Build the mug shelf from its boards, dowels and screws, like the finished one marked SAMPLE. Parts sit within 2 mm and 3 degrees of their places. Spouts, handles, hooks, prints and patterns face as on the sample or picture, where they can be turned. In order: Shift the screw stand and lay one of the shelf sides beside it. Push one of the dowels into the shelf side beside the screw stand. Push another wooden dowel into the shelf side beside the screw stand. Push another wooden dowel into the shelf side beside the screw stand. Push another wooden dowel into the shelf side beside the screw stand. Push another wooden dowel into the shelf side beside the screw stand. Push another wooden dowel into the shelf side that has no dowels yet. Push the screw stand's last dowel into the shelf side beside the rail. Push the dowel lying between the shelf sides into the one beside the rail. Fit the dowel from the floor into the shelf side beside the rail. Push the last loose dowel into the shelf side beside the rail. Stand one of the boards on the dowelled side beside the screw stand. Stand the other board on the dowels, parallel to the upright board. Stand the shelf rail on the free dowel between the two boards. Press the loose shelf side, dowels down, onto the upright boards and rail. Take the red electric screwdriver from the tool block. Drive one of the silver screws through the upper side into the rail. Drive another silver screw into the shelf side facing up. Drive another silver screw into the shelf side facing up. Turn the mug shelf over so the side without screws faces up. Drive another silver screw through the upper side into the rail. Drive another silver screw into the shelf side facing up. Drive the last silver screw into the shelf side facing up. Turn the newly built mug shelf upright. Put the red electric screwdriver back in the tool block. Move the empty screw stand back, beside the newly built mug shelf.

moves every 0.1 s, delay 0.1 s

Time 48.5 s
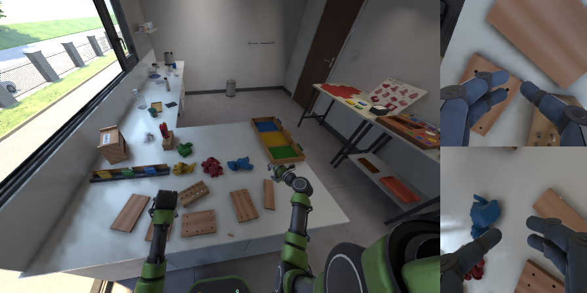C543 R577670384493577564554557438024t500479646i512521647m488521647e560654259 L438686330501600493444507582013t500516646i512486647m488486647e445655237 E494543

R452455522525508513500t500508497i500494498m500494498 L477497503
R451454517524510516500t500519492i500485495m500485495
R451453509523513519500t500502500i500498500m500498500
R453455502521516523500t500509497i500492498m500492498
R457469491514519527500t500488505i500507503m500507503
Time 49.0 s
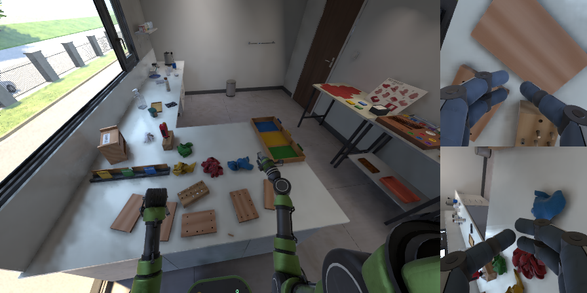C543 R557651393491549587531584456002t500492641i512511644m488511644e556655254 L430685332501600493444506582013t500516646i512486647m488486647e445655239 E494543

R462485482506521529500
R467504474497520527500
R472518470490518523500
R474529467484515519500
R475539463480513516500
